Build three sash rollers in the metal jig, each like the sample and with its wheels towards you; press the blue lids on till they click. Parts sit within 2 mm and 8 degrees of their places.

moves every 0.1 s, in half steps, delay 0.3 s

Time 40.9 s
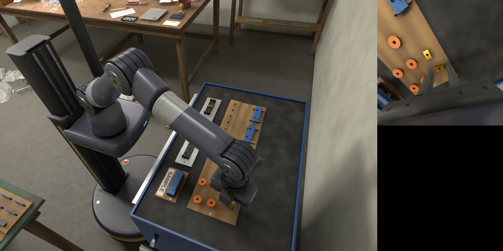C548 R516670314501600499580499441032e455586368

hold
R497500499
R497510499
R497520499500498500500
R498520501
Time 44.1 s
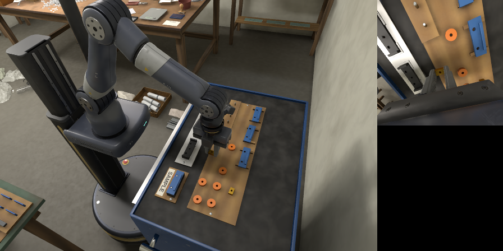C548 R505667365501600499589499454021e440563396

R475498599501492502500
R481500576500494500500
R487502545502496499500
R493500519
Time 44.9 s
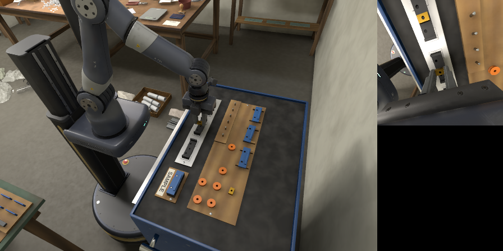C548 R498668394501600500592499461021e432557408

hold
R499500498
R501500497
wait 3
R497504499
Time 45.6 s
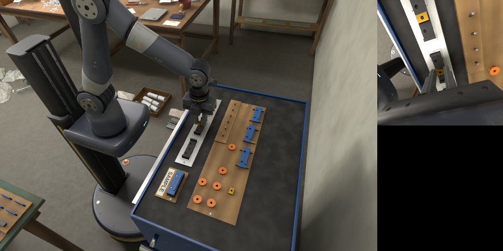C548 R498668394501600500592499461021e433557408

R497510499498498501500
R497512499
R498512501500500500500
R497510499
R499508498
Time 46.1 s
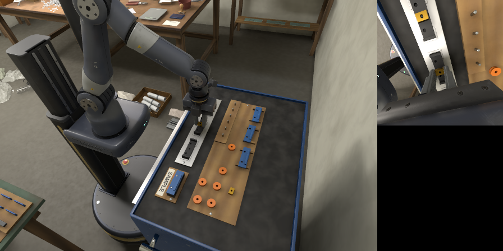C548 R498670394501600499592499462021e434558408

R499504498
hold
hold
R497502499500500500511
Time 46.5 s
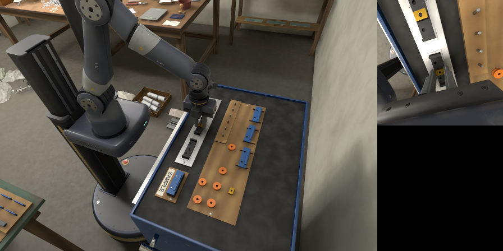C548 R498672394501600499592499462021e435558408

hold
hold
hold
R500490500
R500476500
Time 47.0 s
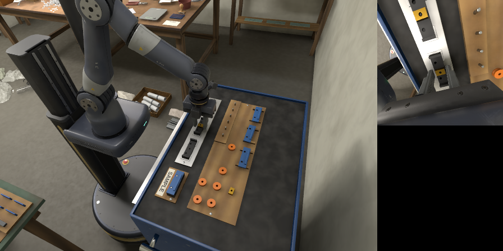C548 R498672394501600499592499462032e435558408

R502474492500496500500
R505486475500486500500
R514496449500470500500
R523500419500450500500
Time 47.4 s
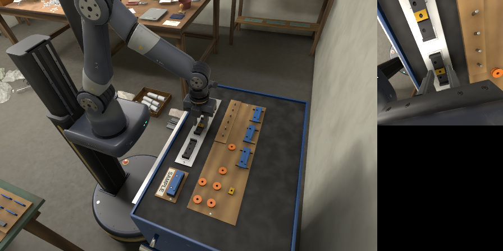C548 R498669394501600499593499462032e433557408

R531500399500438500500
R533498391500434500500
R534498386500430500500
R532500387499430498500
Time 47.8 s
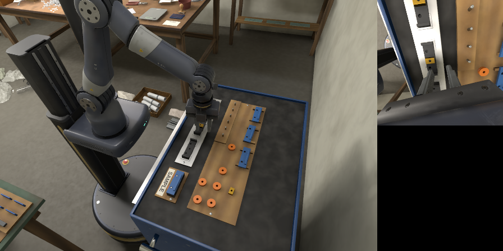C548 R502668380501600499599499489032e438560401

R534500386499428498500
R533498388499430498500
R533502388500430500500
R532506394498432501500
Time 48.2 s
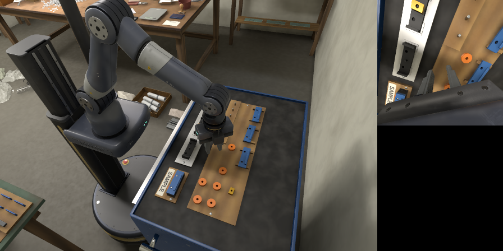C548 R510668356501600500591499540032e446568389

R527508412497444499500
R516506441499462498500
R508504468499478498500
R502502489
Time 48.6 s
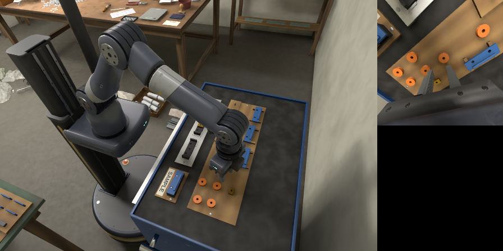C548 R517669332500600500560500580032e454579376

hold
hold
hold
hold
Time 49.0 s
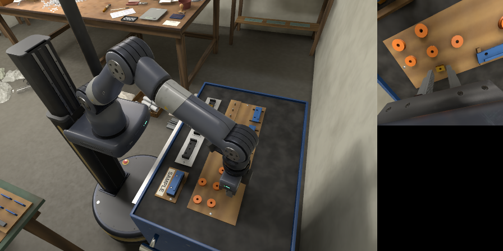C548 R519670325501600500548500588032e455582374

hold
R498496504
hold
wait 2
R497510499
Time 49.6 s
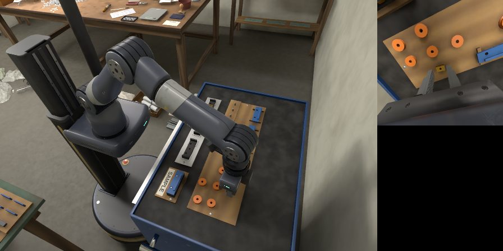C548 R519670326501600499549500587032e455582374

R497522499
R498522501
R498514501
hold
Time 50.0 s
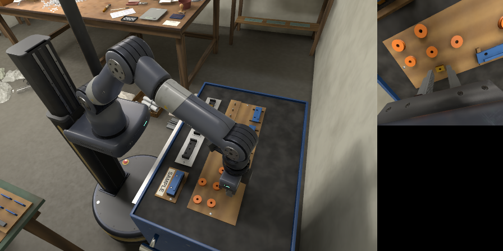C548 R519672326501600499549500587032e455583374

hold
R498498501500500500478
hold
hold
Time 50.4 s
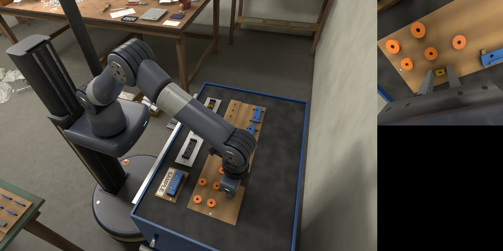C548 R519674326501600499549500587032e456583373

hold
hold
hold
R497480499
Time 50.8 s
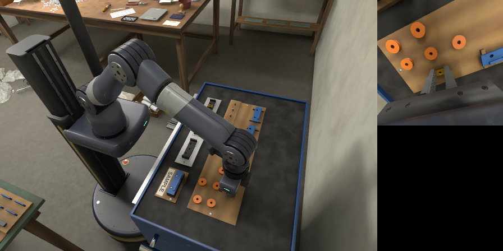C548 R519674326501600499549500587021e456584373

R497464502
R489466512500510500500
R479482526500526500500
R460490548500548500500
R445490568500568500500
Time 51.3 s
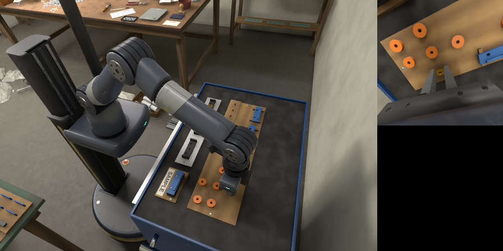C548 R519670326501600499550500587021e454581375

R435492582500580500500
R433496583501584502500
R433498583501586502500
R433498583500584500500
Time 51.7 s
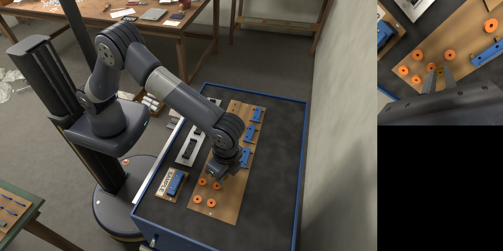C548 R510668338501600499580500560021e446570384

R435498582502584499500
R439498577502578499500
R456500556501558502500
R472502533501536502500
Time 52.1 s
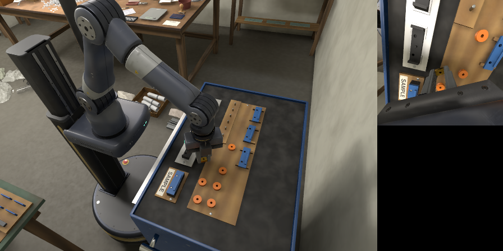C548 R495667357501600499600499500021e434560395

R487502513501516502500
R496500505500506500500
hold
hold
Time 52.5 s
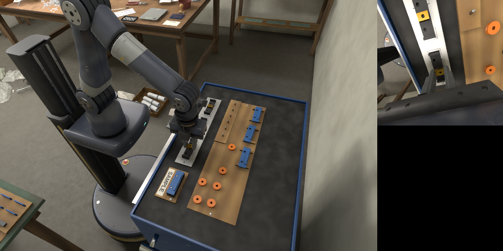C548 R487668367500600499593499463021e428557399

hold
hold
R499500498
R498500497
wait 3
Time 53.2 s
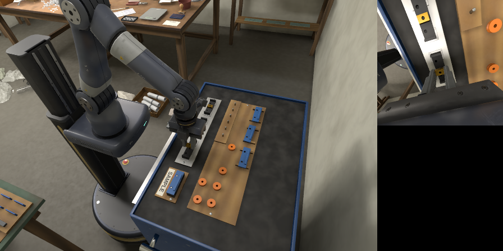C548 R487668367500600499592499462021e429557399

R500504500
R501510502
R498514501
R498512501
R497510499
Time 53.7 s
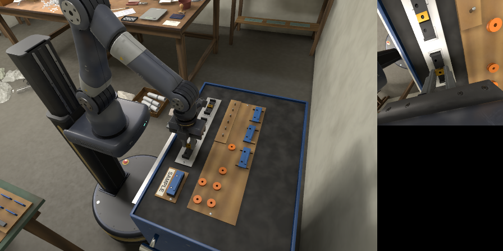C548 R487669367500600499592499462021e429557399

R500508500
hold
hold
R499502498500500500510
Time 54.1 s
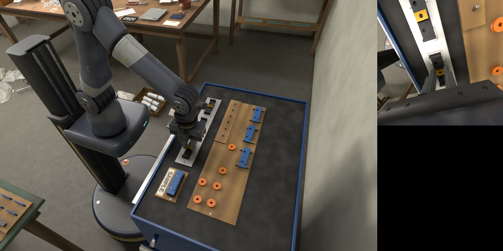C548 R487672367500600499592499462021e431558398

R499502498500500500509
hold
R498498501
R498496501
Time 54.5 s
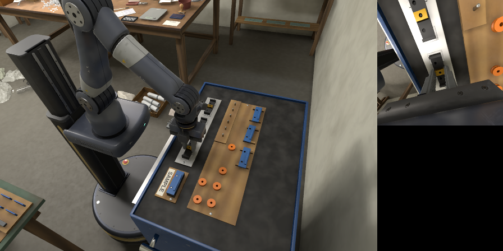C548 R487672367500600499592499462030e431558398

R498482501
R501470502501500497488
R514476507
R532492515500500500500
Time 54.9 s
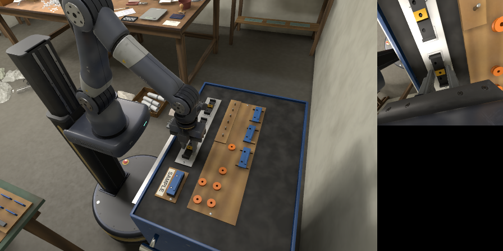C548 R487671367500600499592499462030e430557399

R565500529
R594500540
R606500547
R602500547
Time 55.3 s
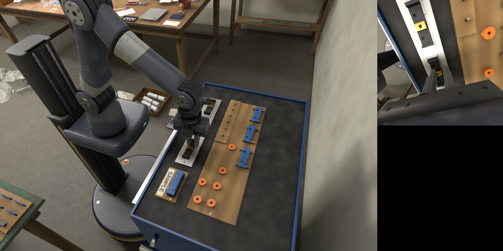C548 R495668371501600499592499462018e433558400

R574498535
R545498520
R520498508
hold
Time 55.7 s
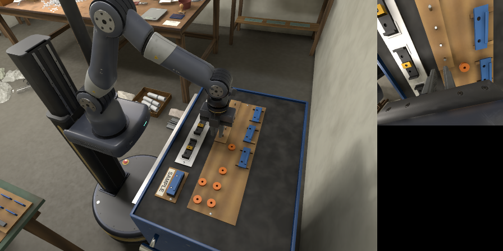C548 R516668380501600499592499462018e446565401

hold
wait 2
R497510499
R497520499
R497522499
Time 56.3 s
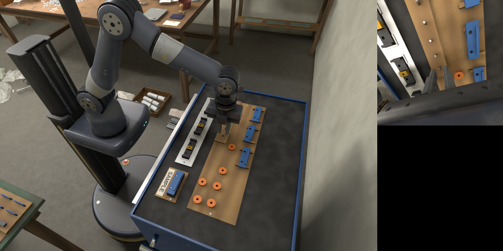C548 R519668381501600499592499462018e448566402

R497514499
R497506499
hold
hold
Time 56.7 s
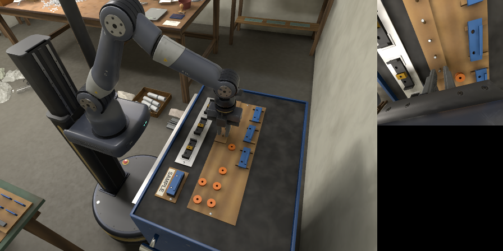C548 R519671381501600499592499462018e450567401

R497498499500500500482
hold
hold
hold
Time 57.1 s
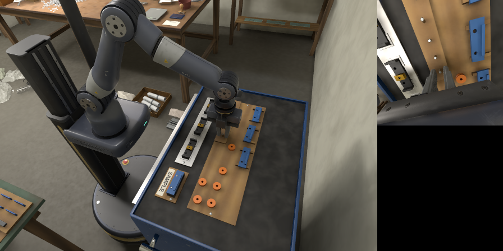C548 R519672381501600499592499462014e450567401

hold
hold
R499484498
R496470498
R486470493
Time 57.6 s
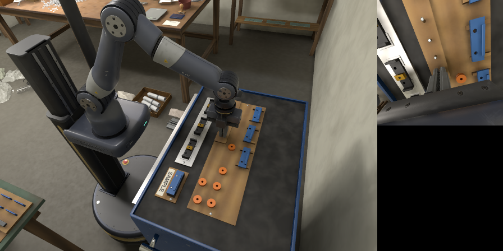C548 R519672381501600499592499462004e450567401

R471480486
R445484472
R424488459
R410492452
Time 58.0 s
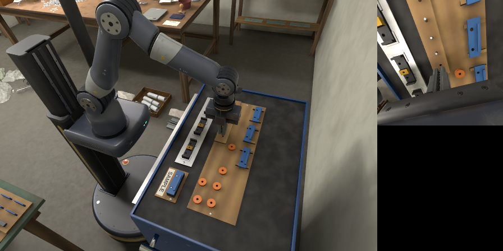C548 R516667380501600499592499462004e446564401

R410498452
R411500454
R415500456
R437500468
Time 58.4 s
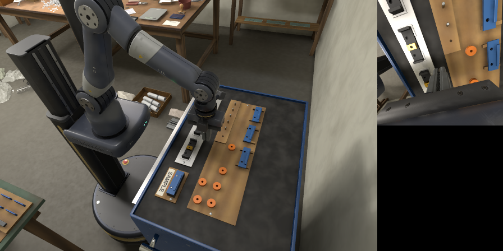C548 R498665370502600499592498462004e434559400

R462502480
R483502490
hold
hold
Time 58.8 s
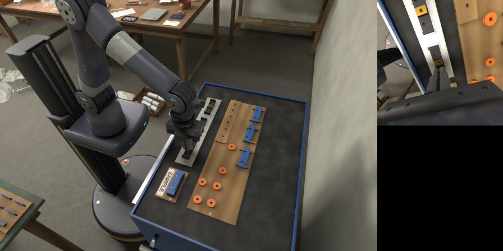C548 R484666363501600499592499462004e426556399

hold
R498506501
R498514501500502500500
R500514500
R500510500
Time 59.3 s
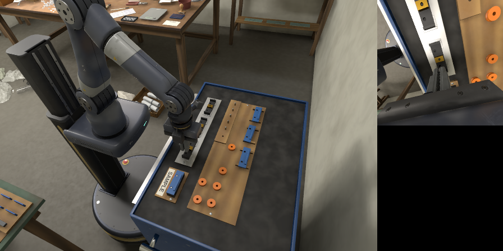C548 R484666362501600499592499462004e426556399

R500510500
R498510501
R498508501
R499506498
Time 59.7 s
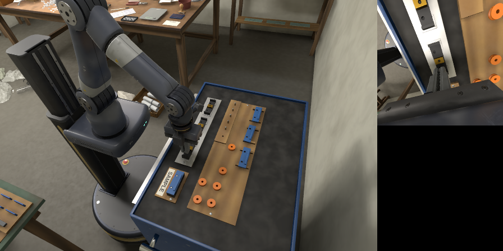C548 R484669363501600499592499461004e428557398

R499504498
hold
hold
R500500500500500500514
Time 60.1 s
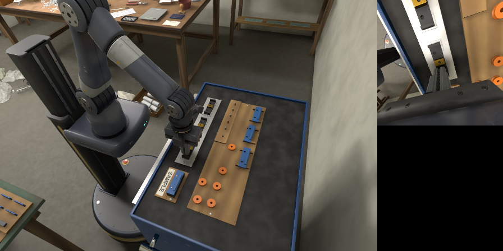C548 R484671363501600499592499461004e429557397

hold
hold
hold
R497490499
R497476499
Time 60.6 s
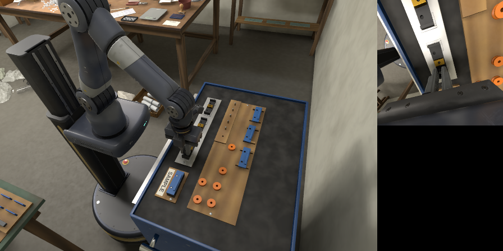C548 R484671363501600499592499461018e429557397

R506474506
R519486514
R542498530
R570500550
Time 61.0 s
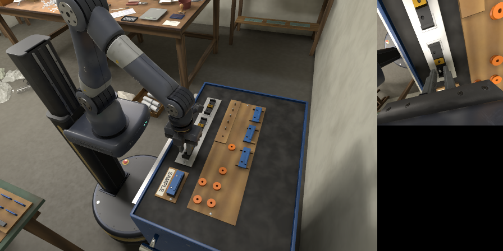C548 R484668363501600499592499461018e427556398

R588500563
R597500569
R595500569
R595500569
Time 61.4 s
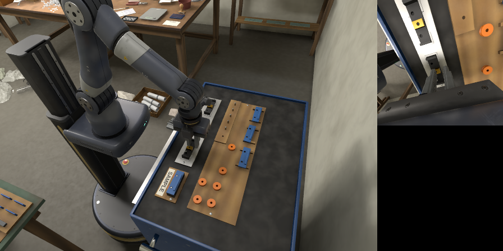C548 R498667373501600499592499461018e435559400

R577502557
R552504537
R526502517
R509498506
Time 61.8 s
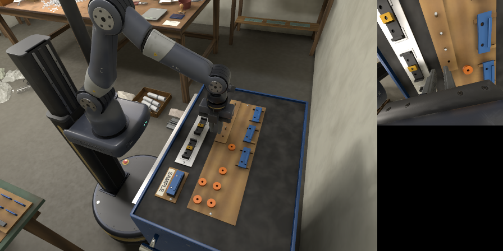C548 R517667386500600499592499461018e448565404

hold
R497498499
hold
hold
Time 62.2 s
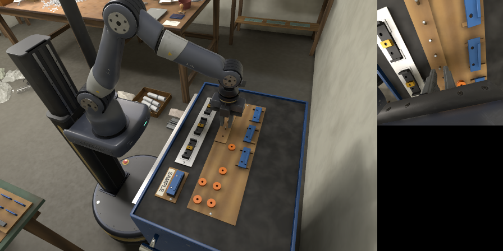C548 R522667390501600499592499461018e450567405

R496510498
R496520498
R497522499
R500514500
R497506499
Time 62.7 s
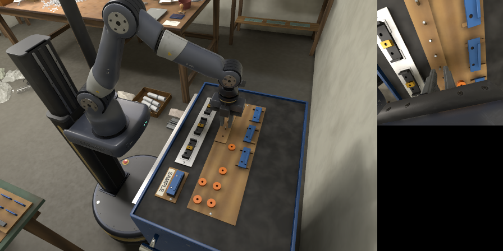C548 R522669390501600499592499461018e451567405

R497502499
hold
R499498498500498500482
hold
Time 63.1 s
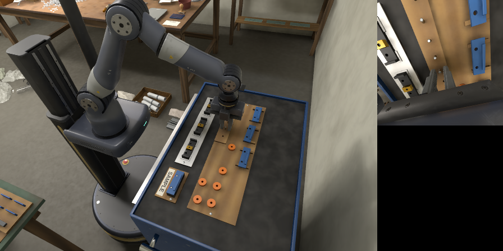C548 R522672390501600499592499461018e452568405

R497498499500500500500
hold
hold
hold
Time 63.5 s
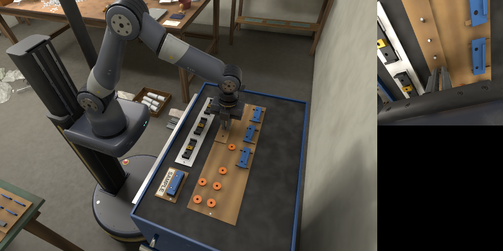C548 R522672389501600499592499462005e452568405

R497484499
R496468498
R487466495
R472472487
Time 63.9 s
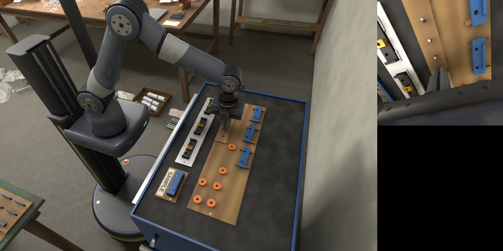C548 R522670390501600499592499462004e451567405

R446480474
R425486464
R413492457
R411496457
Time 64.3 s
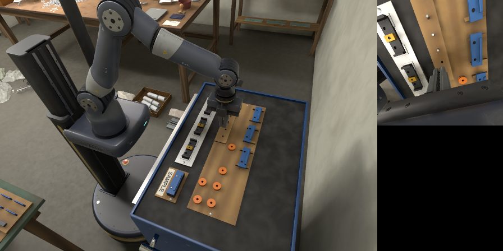C548 R516665387501600499592499462004e445563404

R411500457
R417500459
R441504470
R463510481
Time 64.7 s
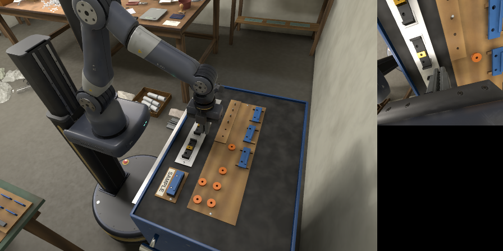C548 R497664377501600500592499462004e432557403

R483508492
hold
hold
R499506498
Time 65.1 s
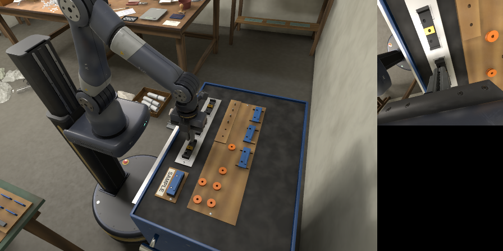C548 R488666373501600499592499462004e427556402

R499514498
R500516500
R500512500
R498510501
R497510499
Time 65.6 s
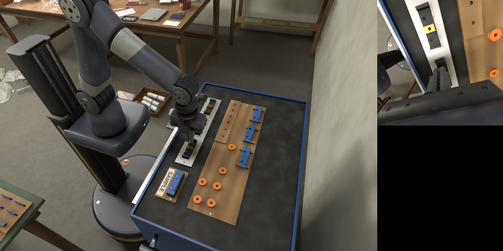C548 R488668373501600499592499462004e428556401

R497508499
R499506498
hold
hold
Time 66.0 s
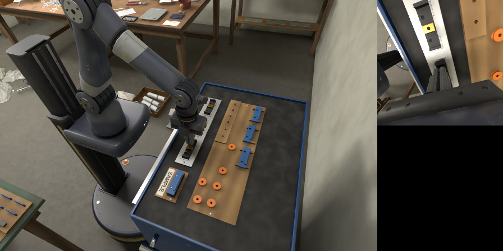C548 R488670373501600499592499462004e429557401

R499500498500500500514
hold
R498500501
R498500501
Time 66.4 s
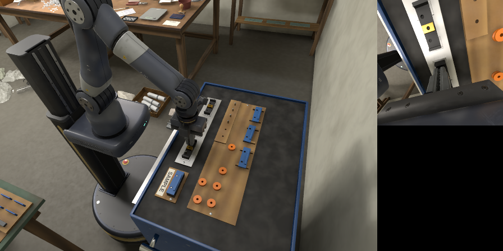C548 R488671373501600499592499462005e430557401

R498496501
R499484498
R501472502
R511478509
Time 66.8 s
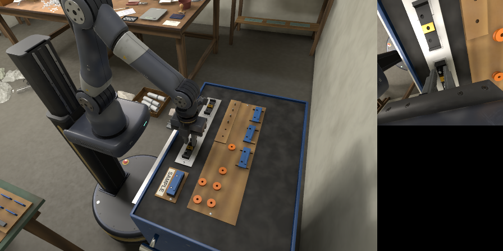C548 R488671373501600499592499462018e430557401

R528492520
R556500537
R579500553
R593500563
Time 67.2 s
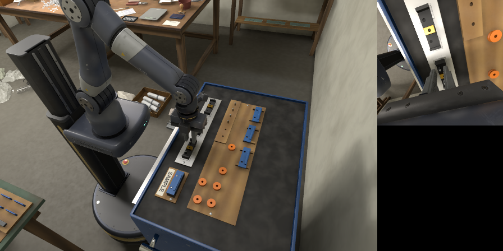C548 R490667374501600499592499462018e429557402

R595500566
R593500563
R588502559
R563502544
